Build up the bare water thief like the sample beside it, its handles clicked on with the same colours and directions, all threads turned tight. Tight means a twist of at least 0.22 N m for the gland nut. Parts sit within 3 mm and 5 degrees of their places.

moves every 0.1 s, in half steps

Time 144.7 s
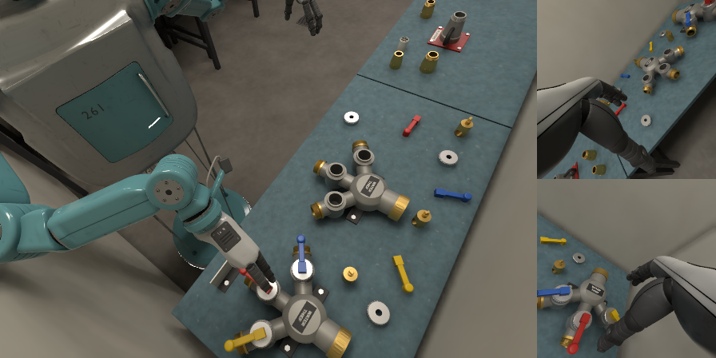C560 R474637285500600500567500425096t515488623i521606624m504606625e386597288 L510630458500600500433500575096t515512623i523395624m506394625e437619485

hold
hold
Li501500500
Li502500500m501500500
Lm502500500
hold
hold
Li501500500
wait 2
R500480500e501482494 L500490500
R500450500e504458489 L500474500
R500420500e508442490 L500464500
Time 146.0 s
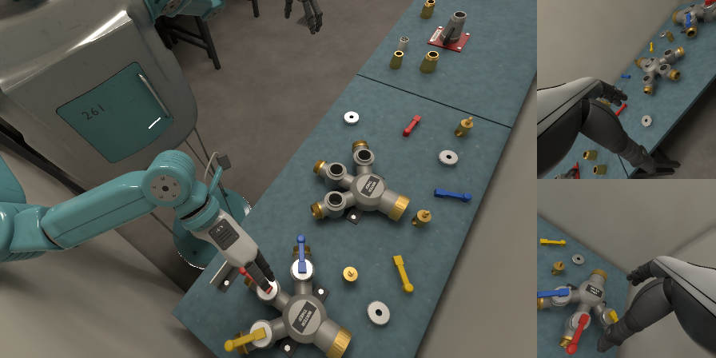C560 R474632285500600500567500425096t515488623i521606624m504606625e386593287 L510628458500600500433500575096t515512623i524395624m506394625e438618486

R500404500e507444494 L500466500
R500408500 L500478500
R500428500 L500490500
R500456500
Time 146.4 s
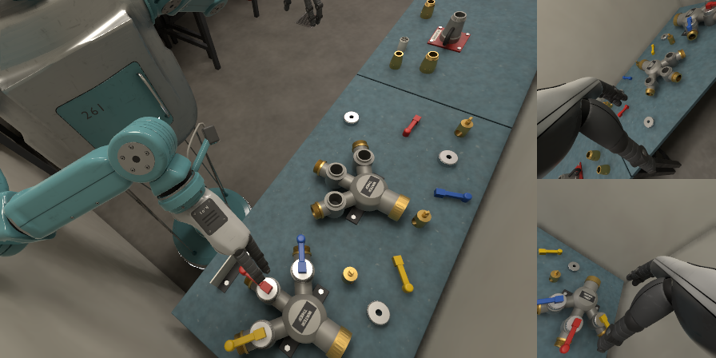C560 R474614285500600500567500425096t515488623i521606624m504606625e388583286 L510623458500600500433500575096t515512623i524395624m506394625e440616487

R500482500
hold
R500500500
hold
B500501499
B500508496
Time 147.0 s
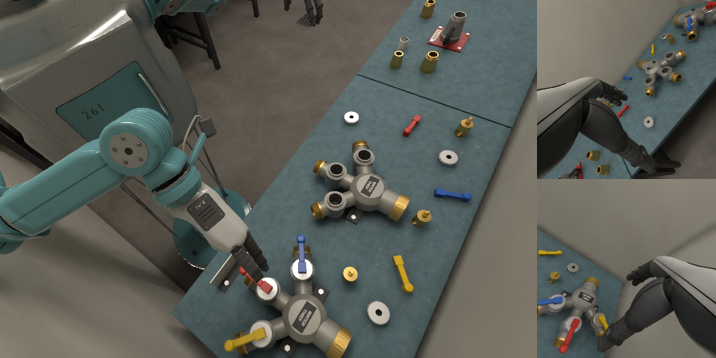C560 R474612285500600500566500425096t515488623i521606624m504606625e388581286 L510623458500600500434500575096t515512623i524395624m506394625e440616487

L500500500 B499520489
B498533482
B498544476
B498553471
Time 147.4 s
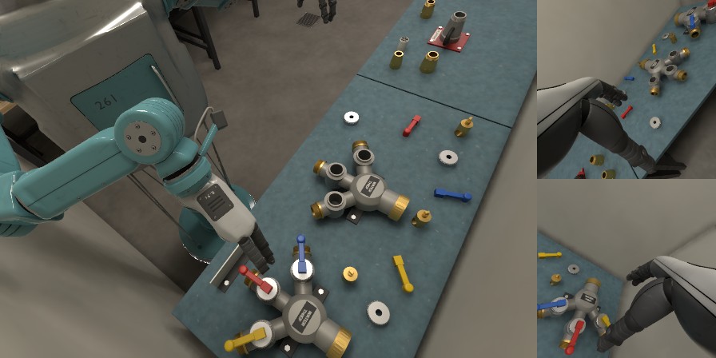C560 R477612288500600500564500423096t515488623i521606624m504606625e392581295 L520623460500600500437500577096t515512623i524395624m506394625e454616493

B498559467
B499561465
B499561466
B498559467
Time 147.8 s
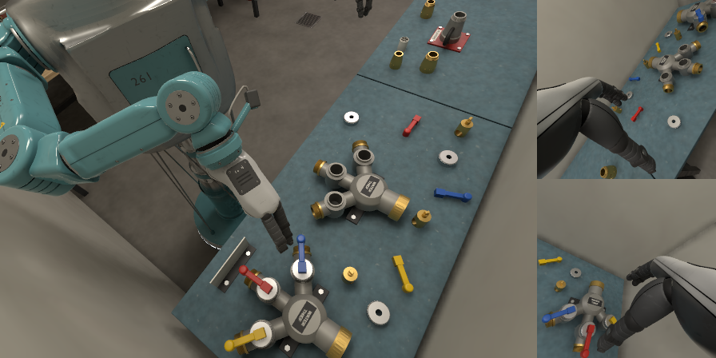C560 R486612296500600500555500417096t515488623i521606624m504606625e402581311 L546623463500600500445500583096t515512623i524395624m506394625e484616502

B498553470
B499545475
B499534481
B499522487
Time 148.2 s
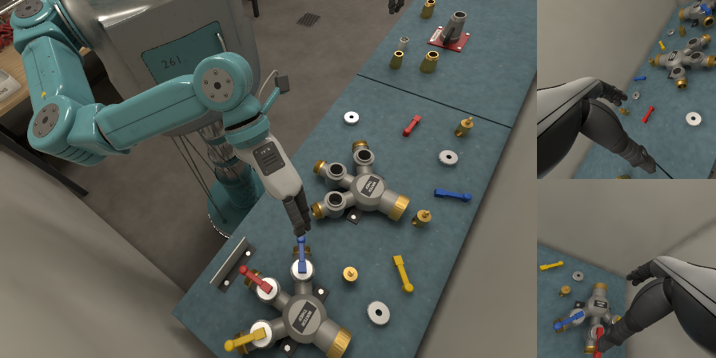C560 R495612303500600500548500412096t515488623i521606624m504606625e411581324 L570623464500600500453500588096t515512623i524395624m506394625e508616507

B499509495
hold
hold
hold
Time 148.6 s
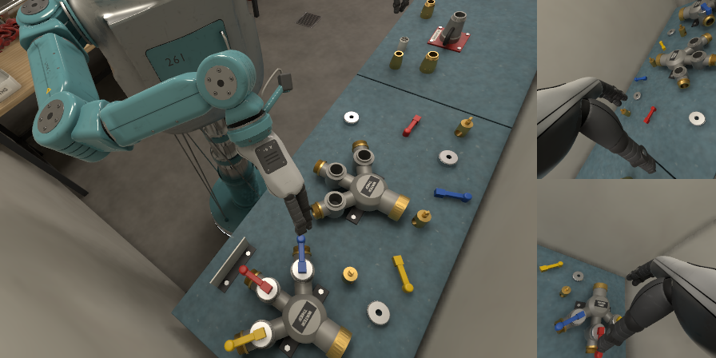C560 R495612303500600500547500412096t515488623i521606624m504606625e412581325 L572623463500600500453500588096t515512623i524395624m506394625e510616508

hold
hold
hold
hold
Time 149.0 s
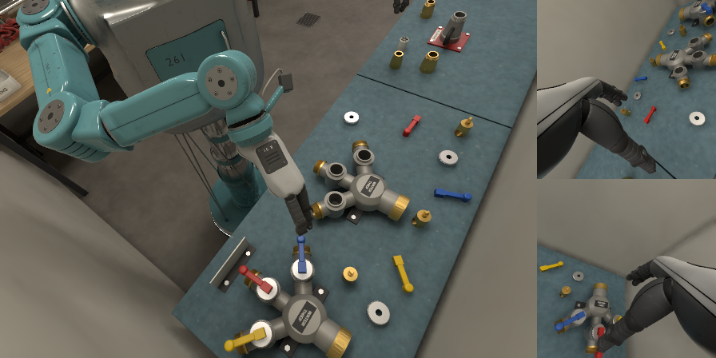C560 R495612303500600500547500412096t515488623i521606624m504606625e412581325 L572623463500600500453500588096t515512623i524395624m506394625e510616508

hold
hold
R500502500 L500502500
R500508500e498500498 L500508500e500508498
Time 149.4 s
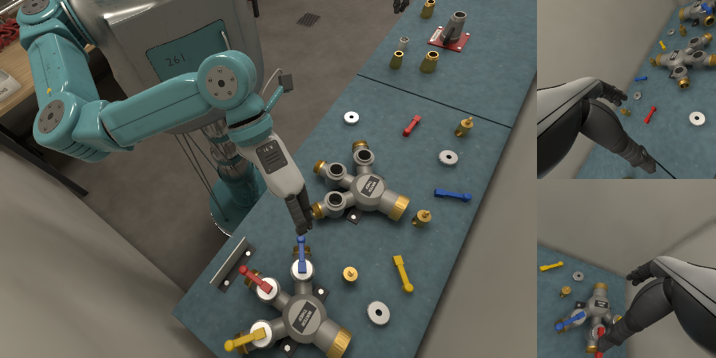C560 R495612303500600500547500412096t515488623i521606624m504606625e412581325 L572623463500600500453500588096t515512623i524395624m506394625e510616508

R500518500e497502495 L500516500e502520498
R500526500e496510493 L500526500e501530496
R500534498e496520493 L500534500e501536496
R500542500e498526492 L500542500e499542496
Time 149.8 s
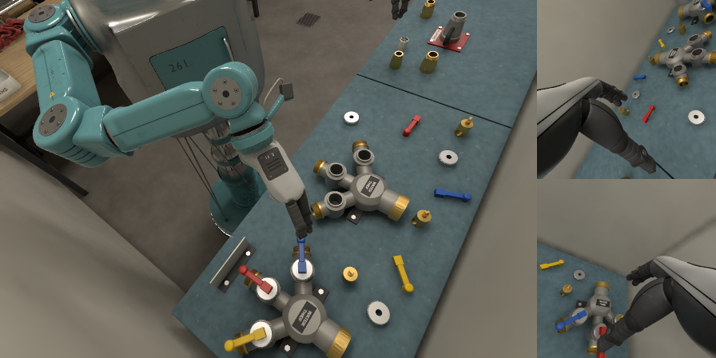C560 R495617303500600500547500412096t515488623i521606624m504606625e411583324 L572628463500600500453500588096t515512623i524395624m506394625e510622507

R500552500e498534492 L500550500e499548494
R502556500e498538492 L502554498e496550493
R502550498e498536492 L502548498e497544495
R500542498e498534492 L500542500e499540496
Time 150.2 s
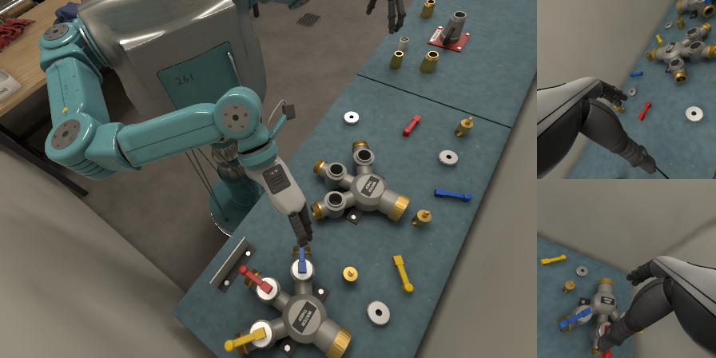C560 R496629303500600500547500412096t515488623i521606624m504606625e411591322 L572639463500600500453500588096t515512623i524395624m506394625e509632506

R498540500e500534492 L498542500e499540496
R500540500e500536492 L500540500e501542496
R502542500e502538491 L500540500e501542496
R500544500e502540489 L500544500e501544494
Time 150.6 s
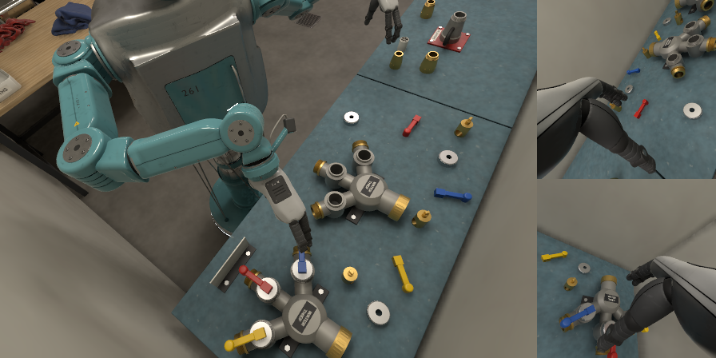C560 R495637303500600500547500412096t515488623i521606624m504606625e411599320 L572648463500600500453500588096t515512623i524395624m506394625e509641505

R500546500e500542490 L500546500e499544494
R500546500e502540489 L500546500e499542494
R500544500e502538489 L500544500e499542494
R500544500e502540489 L500544500e499542494
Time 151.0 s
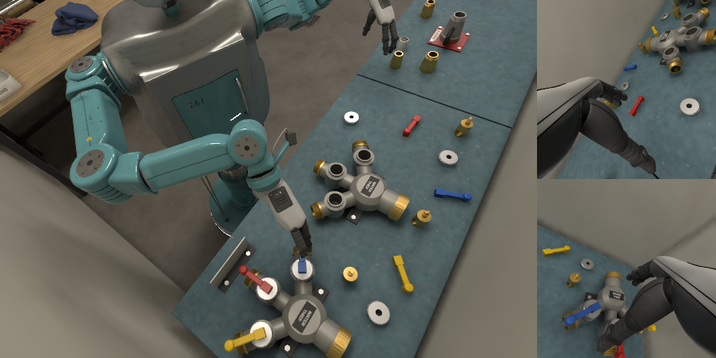C560 R496647303500600500547500412096t515488623i521606624m504606625e411607318 L572657463500600500453500588096t515512623i524395624m506394625e509650504

R500542500e502540489 L500542500e501540494
R500544500e502538489 L500544500e499540494
R500542498e501538487 L500542500e501540494
R500544500502500502500e501542487 L500544500e499542494
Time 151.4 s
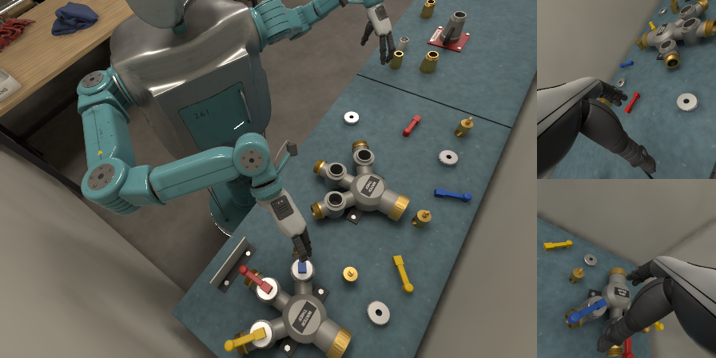C560 R495656303500600500547500412096t515488623i521606624m504606625e411616315 L572667463500600500453500588096t515512623i524395624m506394625e508659502

R500544500e503542487 L500544500e501542494
R500546500e501542485 L500546500e498542492
R500544500e501540485 L500546500e498542492
R500546500e501542485 L500546500e498542492
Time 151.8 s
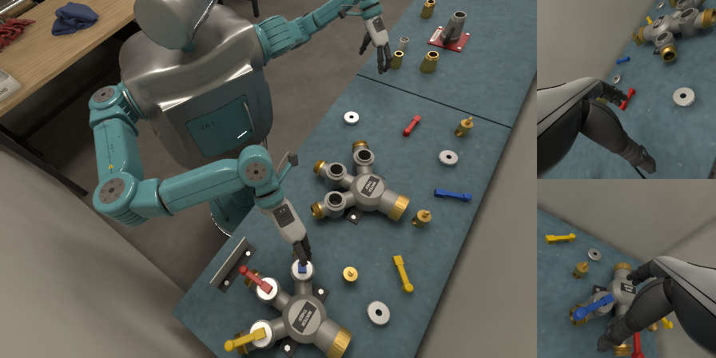C560 R495666303499600501547501412096t515488623i521606624m504606625e411624313 L572676463500600500453500588096t515512623i524395624m506394625e507668501

R500546500e503542485 L500544500e498542492
R500544500e503540485 L500546500e496542493
R500540500e503538485 L500544502e496540493
R500534502e503534485 L500536502e499536494
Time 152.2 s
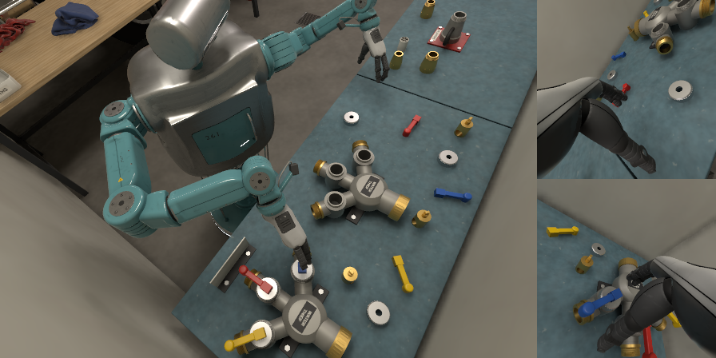C560 R495674303499600501547501412096t515488623i521606624m504606625e412633309 L572685463500600500453500588096t515512623i524395624m506394625e507677499

R500526502500500498500e501526487 L498526500e501528496
R498516502e500514492 L498518500e500518498
hold
R500500502498500500500
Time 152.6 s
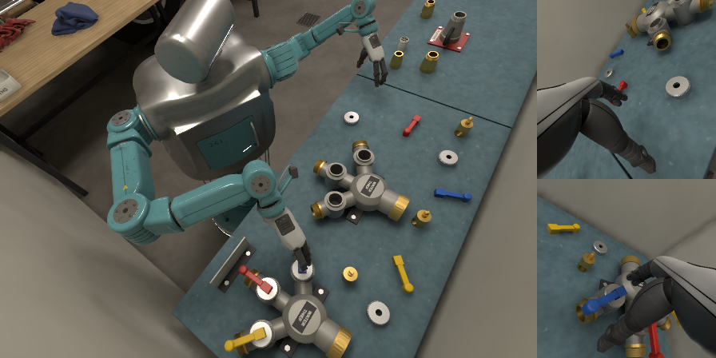C560 R495678303500600500547500412096t515488623i521606624m504606625e412636307 L572689463500600500453500588096t515512623i524395624m506394625e507681499

hold
hold
R500504498
L500502500
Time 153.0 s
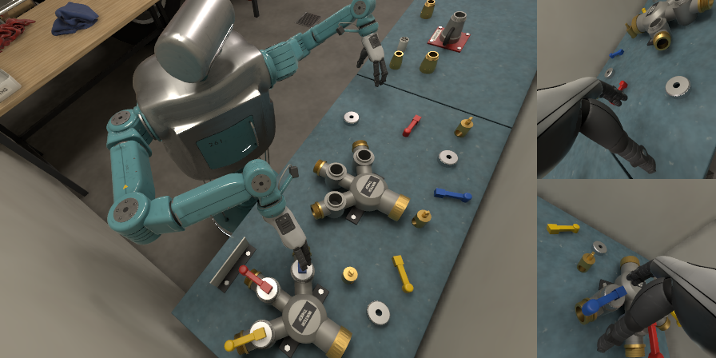C560 R495678303500600500547500411096t515488623i521606624m504606625e412636307 L572689463500600500453500588096t515512623i524395624m506394625e506681499

R485498497 L512500491500494500500t500496501i500507501m500504500
R452492495 L542498470500480500500t500491501i500513501m500510500
R418484490 L574496446500464500500t500489501i500514501m500512500
R390478486 L599496428500450500500t500487500i500511500m500512500
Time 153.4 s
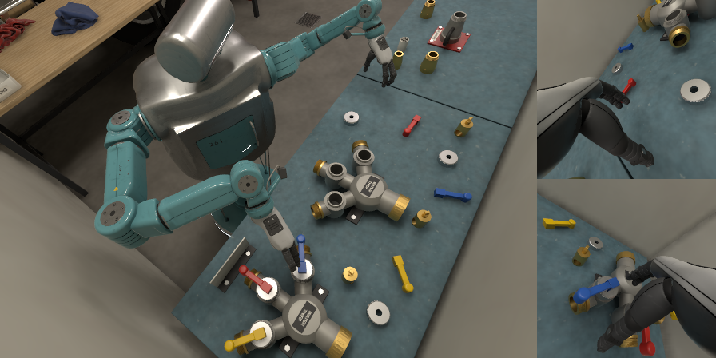C560 R486677302500600499547499412096t515488623i521606624m504606625e403635305 L580689458500600500442500581084t515504624i524407626m506403625e512680498

R376476485 L611496419500444500500t500488500i500511500m500512500
R370476487 L616494416500442498500t500488500i500511500m500512500
R370474487502500502500 L618494416502442498500t500487500i500511500m500512500
R369474485 L618494416502442498500t500488500i500512500m500512500
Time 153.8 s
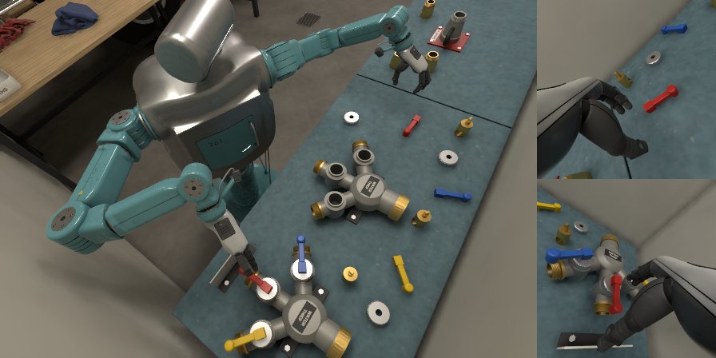C560 R460671299501600500547499412096t515488623i521606624m504606625e377634303 L603688441499600500414499552055t515489624i524420626m506417625e532673491

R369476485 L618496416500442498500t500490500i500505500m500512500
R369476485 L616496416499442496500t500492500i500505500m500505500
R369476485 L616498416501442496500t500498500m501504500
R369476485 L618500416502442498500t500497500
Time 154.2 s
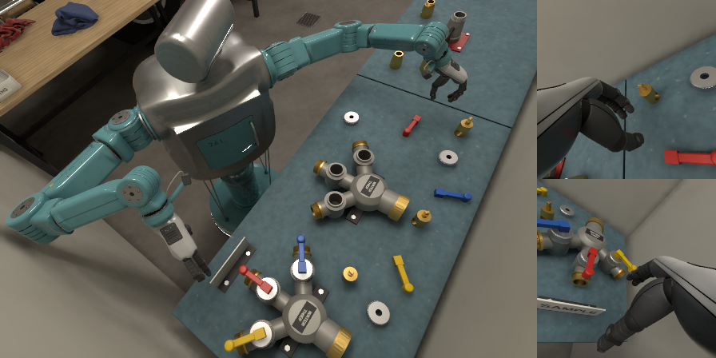C560 R433666296500600500547500412096t515488623i521606624m504606625e349636312 L627688423498600500401498513036t515479624i524428626m506427625e554657476

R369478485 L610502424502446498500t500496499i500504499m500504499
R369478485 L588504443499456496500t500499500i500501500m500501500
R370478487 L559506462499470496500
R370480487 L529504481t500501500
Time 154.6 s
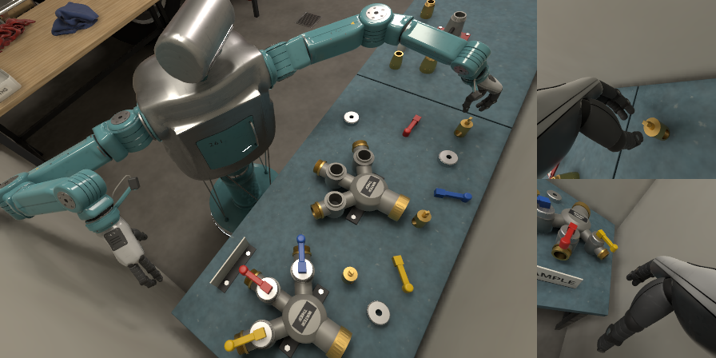C560 R405662293500600500547500412096t515488623i521606624m504606625e327639331 L646689411499600500402499482032t515477624i524430626m507430625e565636453

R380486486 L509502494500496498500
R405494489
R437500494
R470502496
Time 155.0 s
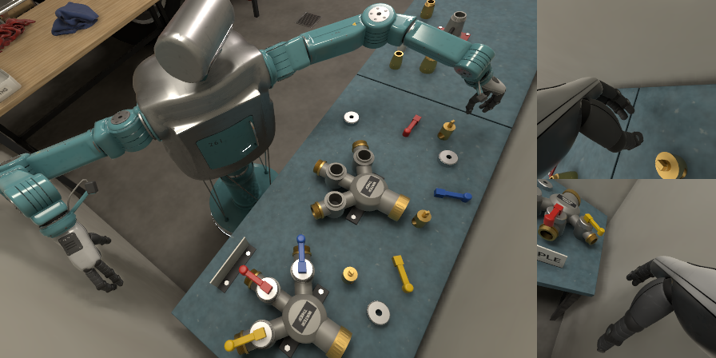C560 R386660291500600500547500412096t515488623i521606624m504606625e317642347 L647689410500600500402499480033t515477624i524429626m507430625e565636451

hold
hold
L474500496500506500500
L447500494500512500500
